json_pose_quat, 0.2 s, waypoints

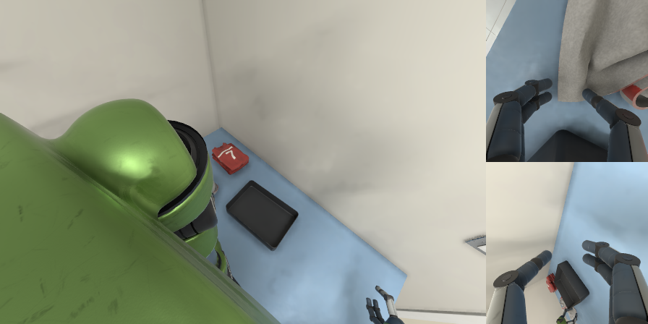R 447 -259 1012, 67 47 -58, -47 -33 -82, 46, tips 0 -32 145, 12 31 147, -12 31 147. L 228 507 842, 0 0 -100, 79 62 0, 45, tips 0 32 145, 12 -30 146, -12 -30 146. Base. Head 48 52. Camera 82 56 1823, 41 46 -79, 74 -67 0
{"right": {"position": [0.447, -0.259, 1.012], "rotation": [0.408, -0.788, 0.408, -0.213], "gripper": 0.046, "thumb": [0.000, -0.032, 0.145], "index": [0.012, 0.031, 0.147], "middle": [-0.012, 0.031, 0.147]}, "left": {"position": [0.228, 0.507, 0.842], "rotation": [0.001, 0.438, 0.899, 0.001], "gripper": 0.045, "thumb": [0.000, 0.032, 0.145], "index": [0.012, -0.030, 0.146], "middle": [-0.012, -0.030, 0.146]}, "base": [0.000, 0.000, 0.000], "head": [0.837, 0.907]}

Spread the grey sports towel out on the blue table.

{"right": {"middle": [-0.012, 0.032, 0.147]}, "left": {"position": [0.228, 0.507, 0.841], "gripper": 0.046, "index": [0.012, -0.031, 0.146], "middle": [-0.012, -0.031, 0.146]}, "head": [0.835, 0.908]}
